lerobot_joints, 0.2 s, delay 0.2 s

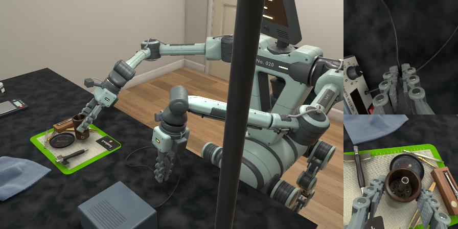R joints 81 58 -76 96 -133 75 63, 718 -386 76, 64 -28 -71, -40 -91 0, 49. L joints 87 12 -70 59 -101 95 -52, 696 13 71, 10 -15 -98, -99 12 -12, 6. Torso joints 238. Camera 1125 486 644, -60 -61 -51, -71 70 -1
{"right_j1.pos": 81.1, "right_j2.pos": 58.2, "right_j3.pos": -75.7, "right_j4.pos": 95.7, "right_j5.pos": -133.4, "right_j6.pos": 75.1, "right_j7.pos": 63.3, "right_grip.pos": 42, "left_j1.pos": 87.3, "left_j2.pos": 11.9, "left_j3.pos": -69.9, "left_j4.pos": 59.1, "left_j5.pos": -100.8, "left_j6.pos": 94.9, "left_j7.pos": -51.8, "left_grip.pos": 5, "t1.pos": 237.7}

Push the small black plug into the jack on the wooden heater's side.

{"right_j1.pos": 82.0, "right_j2.pos": 62.8, "right_j3.pos": -72.4, "right_j4.pos": 98.2, "right_j5.pos": -124.3, "right_j6.pos": 70.3, "right_j7.pos": 54.3, "right_grip.pos": 35, "left_j1.pos": 84.4, "left_j2.pos": 15.0, "left_j3.pos": -65.5, "left_j4.pos": 70.7, "left_j5.pos": -101.7, "left_j6.pos": 87.0, "left_j7.pos": -56.5, "left_grip.pos": 0, "t1.pos": 235.5}
